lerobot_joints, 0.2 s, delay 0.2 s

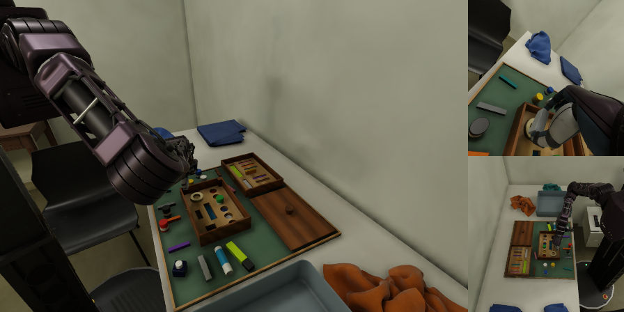R joints -2 62 -43 123 35 -38 9, 315 -173 119, 1 0 -100, 70 71 0, 26, tips 13 12 104, 13 63 105, 5 38 53, -8 34 48, -18 34 44. Torso joints 819. Base. Camera -45 -729 573, 64 59 -49, 66 -75 -3
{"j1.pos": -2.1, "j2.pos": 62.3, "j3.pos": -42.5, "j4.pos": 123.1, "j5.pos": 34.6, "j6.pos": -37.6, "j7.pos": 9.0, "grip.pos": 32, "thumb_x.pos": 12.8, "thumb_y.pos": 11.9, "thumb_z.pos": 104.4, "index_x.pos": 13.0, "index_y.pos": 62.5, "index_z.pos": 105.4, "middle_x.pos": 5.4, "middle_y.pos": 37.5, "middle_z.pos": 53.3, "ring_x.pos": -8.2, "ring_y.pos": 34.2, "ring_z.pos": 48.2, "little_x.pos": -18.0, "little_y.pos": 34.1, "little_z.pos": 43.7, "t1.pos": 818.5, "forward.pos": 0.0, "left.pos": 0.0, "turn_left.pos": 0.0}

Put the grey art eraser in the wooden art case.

{"j1.pos": 11.8, "j2.pos": 73.0, "j3.pos": -60.8, "j4.pos": 111.0, "j5.pos": 78.8, "j6.pos": -22.1, "j7.pos": -40.8, "grip.pos": 13, "thumb_x.pos": 14.8, "thumb_y.pos": 26.9, "thumb_z.pos": 102.4, "index_x.pos": 14.6, "index_y.pos": 48.9, "index_z.pos": 103.0, "middle_x.pos": 5.4, "middle_y.pos": 37.5, "middle_z.pos": 52.3, "ring_x.pos": -8.2, "ring_y.pos": 34.3, "ring_z.pos": 47.9, "little_x.pos": -18.0, "little_y.pos": 35.1, "little_z.pos": 42.7, "t1.pos": 818.5, "forward.pos": 0.1, "left.pos": 0.0, "turn_left.pos": 0.0}
